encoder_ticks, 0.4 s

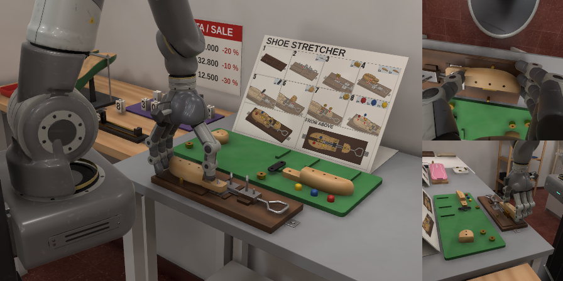R joints 6 12 31 136 -28 44 -82, 378 119 58, -3 -9 -100, -33 94 -8, 104, tips 0 -66 176, 30 53 178, 0 61 178, -30 69 178. Torso joints 744. Camera -159 -745 547, 53 75 -39, 82 -57 1
2113,2189,2404,3601,1724,2550,1117,104,0,-66,176,30,53,178,0,61,178,-30,69,178,744

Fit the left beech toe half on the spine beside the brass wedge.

2105,2205,2396,3604,1711,2532,1140,89,0,-55,177,30,52,178,0,53,178,-30,59,179,744
